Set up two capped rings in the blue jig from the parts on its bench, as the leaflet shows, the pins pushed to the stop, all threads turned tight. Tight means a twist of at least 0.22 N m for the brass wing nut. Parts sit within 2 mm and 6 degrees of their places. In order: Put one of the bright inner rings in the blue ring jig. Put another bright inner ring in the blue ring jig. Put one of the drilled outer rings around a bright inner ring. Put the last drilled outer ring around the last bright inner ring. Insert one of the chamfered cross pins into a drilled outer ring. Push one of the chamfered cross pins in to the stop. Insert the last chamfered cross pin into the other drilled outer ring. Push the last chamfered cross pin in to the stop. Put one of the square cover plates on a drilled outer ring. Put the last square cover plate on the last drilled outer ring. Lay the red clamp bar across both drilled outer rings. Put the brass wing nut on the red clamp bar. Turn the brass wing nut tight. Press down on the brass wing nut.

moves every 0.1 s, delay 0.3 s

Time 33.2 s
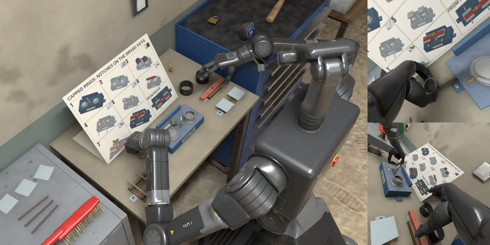C552 R536757509459591494410459487096t515488623i524605624m506606625r490540566l479539560e653725510 L466782439500600500574500433037t516478624i524427625m506427625r491460563l479461557e489762349

Li499507499m500507498r500500497l500500498
hold
Lt501486497r499499497l500499498e497497499
Le490489496
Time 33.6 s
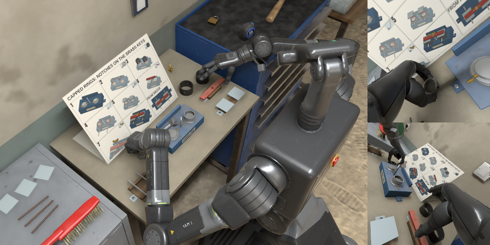C552 R536757509459591494410459487096t515488623i524605624m506606625r490540566l479539560e653725510 L466782439500600500574500433036t515479624i524428625m506427625r491460560l479460554e489762349

Le483481493
Lr500499499l500499499e480476492
L500499499e480475493
Le482476494
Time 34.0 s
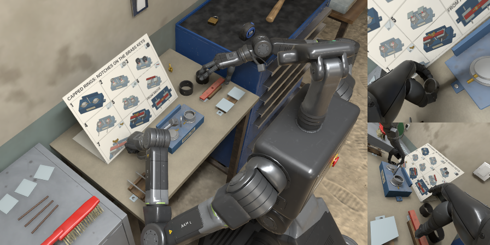C552 R536757509459591494410459486096t515488623i524605624m506606625r490540566l479539560e654725510 L466782439500600500574500433036t515479624i524428626m506427625r490459557l478459552e486758347

Lr500498499
hold
hold
hold
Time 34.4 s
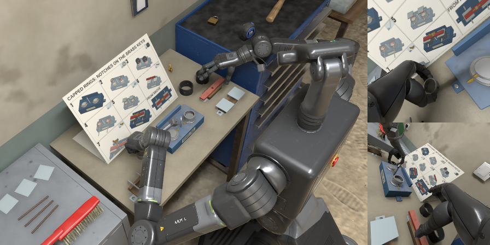C552 R536757509460591494410459487096t515488623i524605624m506606625r490540566l479539560e653725510 L466782439500600500575500433036t515479624i524428626m506427625r490458556l478458552e479749345

L500489499e496493502
L501478500500502500500
L507471503500507500500
L514471507500513500500
L518472510500517500500
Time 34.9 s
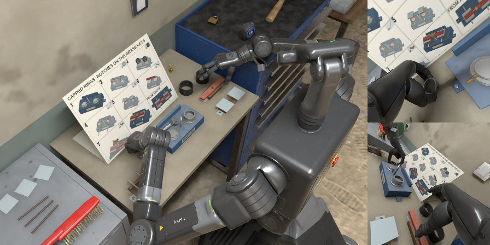C552 R536757509459591494410459486096t515488623i524605624m506606625r490540566l479539560e654725510 L466779439500600500574500433036t515479624i524428626m506427625r490457556l478458551e478747345

L520474511500519500500
L521480511500520500500
L521485511500520500500
L521491511500519500500
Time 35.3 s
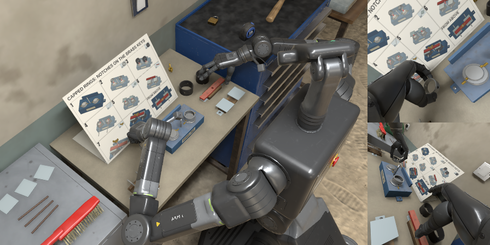C552 R536757509460591494410459487096t515488623i524605624m506606625r490540566l479539560e653725510 L471768442500600500561500421036t515479624i524428626m506427625r490457556l478458551e475743348

L521494511500519499500
L521496511500520499500
L521496510500520500500
L521496511501520500500
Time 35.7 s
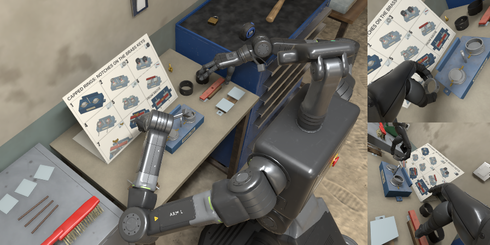C552 R536757509460591494410459487096t515488623i524605624m506606625r490540566l479539560e653725510 L480763447499600500537500407036t515479624i524428626m506427625r490457556l478458551e474742352

L520496510501519500500
L518499509500517499500
L515502507500513500500t502487497l500500499
L508508504500508500500
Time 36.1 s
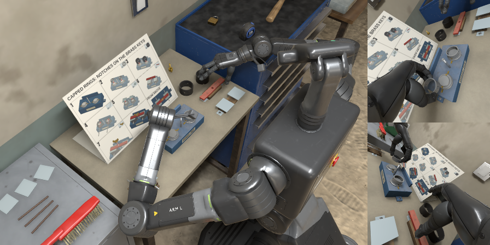C552 R536757509460591494410459487096t515488623i524605624m506606625r490540566l479539560e653725510 L489761451499600500509500400036t515479624i524428626m506427625r490457556l478458551e473741357

L503513501
L500511499
hold
hold
